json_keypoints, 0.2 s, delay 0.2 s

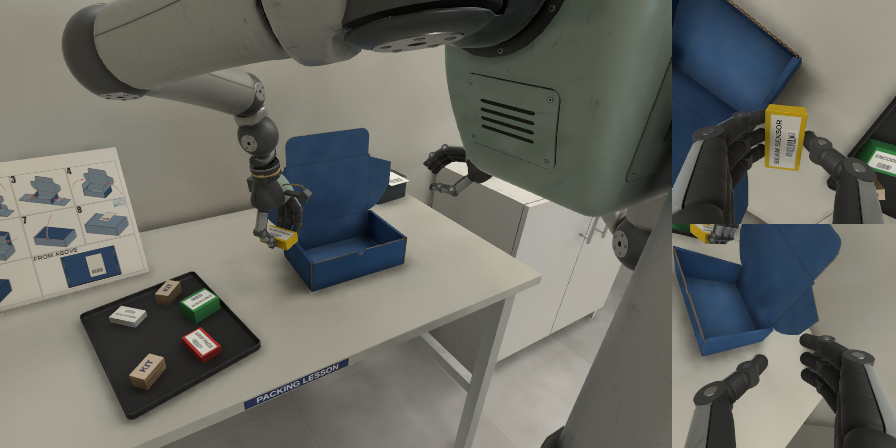R 503 -226 205, 73 50 -47, 67 -40 62, 37, tips 0 -28 145, 23 26 147, 0 26 147, -23 27 146. L 549 165 121, 6 -15 -99, -50 85 -16, 37, tips 0 28 144, 23 -27 146, 0 -27 146, -23 -26 147. Base. Camera -190 439 577, 76 -43 -48, -48 -88 2
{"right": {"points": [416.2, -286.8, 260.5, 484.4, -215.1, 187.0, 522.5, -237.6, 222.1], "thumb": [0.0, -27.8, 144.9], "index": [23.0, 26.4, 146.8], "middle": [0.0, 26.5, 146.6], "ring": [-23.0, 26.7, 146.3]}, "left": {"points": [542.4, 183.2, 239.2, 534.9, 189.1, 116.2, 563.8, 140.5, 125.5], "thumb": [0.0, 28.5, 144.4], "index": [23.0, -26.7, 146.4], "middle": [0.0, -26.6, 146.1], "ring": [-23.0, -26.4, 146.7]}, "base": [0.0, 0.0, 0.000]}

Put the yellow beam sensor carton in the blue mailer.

{"right": {"points": [416.2, -287.3, 260.7, 484.4, -215.6, 187.2, 522.5, -238.0, 222.4], "thumb": [0.0, -28.0, 144.9], "index": [23.0, 26.9, 146.8], "middle": [0.0, 26.3, 146.6], "ring": [-23.0, 27.0, 146.4]}, "left": {"points": [565.7, 82.4, 239.3, 564.1, 79.9, 117.4, 574.9, 39.2, 125.6], "thumb": [0.0, 16.2, 140.9], "index": [23.0, -20.8, 145.2], "middle": [0.0, -21.2, 145.1], "ring": [-23.0, -19.8, 145.5]}, "base": [0.2, 0.2, 0.000]}
